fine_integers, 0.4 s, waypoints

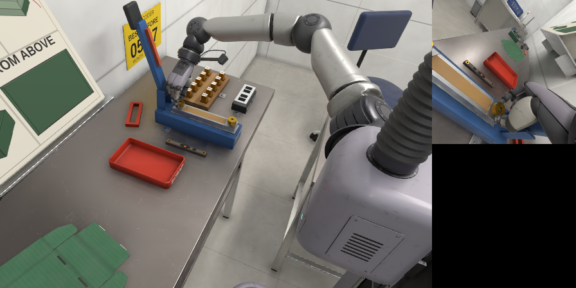R 518 -281 79, 0 0 -100, 15 99 0, 8, tips 5 25 103, 15 53 105, 6 38 53, -9 36 47. Base. Camera 187 395 645, 21 -69 -69, -92 -38 10
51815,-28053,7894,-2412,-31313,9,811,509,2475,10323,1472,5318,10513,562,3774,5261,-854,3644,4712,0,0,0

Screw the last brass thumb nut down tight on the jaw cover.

51958,-28150,7909,-5883,-30835,-58,0,2401,5673,8822,1878,2291,8916,561,3724,5327,-853,3652,4715,2,-6,-2
